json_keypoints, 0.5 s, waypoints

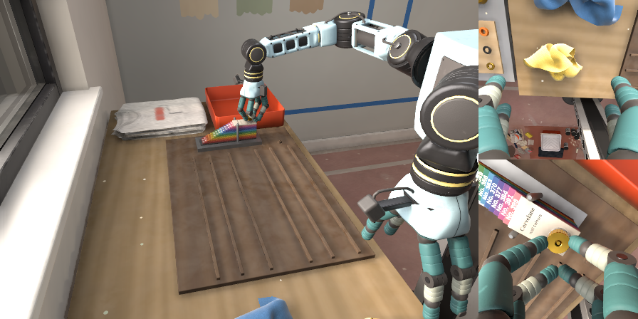R 395 -539 910, -1 0 -100, -86 -51 0, 20, tips 19 -18 131, 19 18 131, -19 7 127, -19 -7 127. L 418 259 1072, 0 0 -100, 0 -100 0, 112, tips 19 66 131, 19 -66 131, -19 -66 131, -19 66 131. Base. Camera 704 509 1434, -20 -82 -54, -97 25 -1
{"right": {"points": [395.5, -538.8, 1030.0, 411.9, -528.4, 910.0, 377.4, -548.7, 910.1], "thumb": [18.5, -17.8, 130.6], "index": [18.6, 18.4, 130.8], "middle": [-18.6, 6.9, 127.4], "ring": [-18.6, -6.7, 127.0]}, "left": {"points": [418.6, 258.5, 1191.6, 418.4, 192.7, 1071.5, 418.3, 324.4, 1071.6], "thumb": [18.6, 66.1, 131.0], "index": [18.6, -66.1, 131.0], "middle": [-18.6, -66.1, 131.0], "ring": [-18.6, 66.1, 131.0]}, "base": [0.0, 0.0, 0.000]}

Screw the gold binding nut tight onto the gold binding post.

{"right": {"points": [399.8, -537.1, 1030.1, 411.3, -533.1, 910.1, 386.6, -539.9, 910.2], "thumb": [18.6, -9.1, 127.8], "index": [18.6, 4.7, 126.0], "middle": [-18.6, 4.9, 126.7], "ring": [-18.6, -5.2, 126.2]}, "left": {"points": [418.3, 258.7, 1191.6, 418.2, 192.8, 1071.7, 418.1, 324.5, 1071.6]}, "base": [0.1, 0.1, 0.000]}
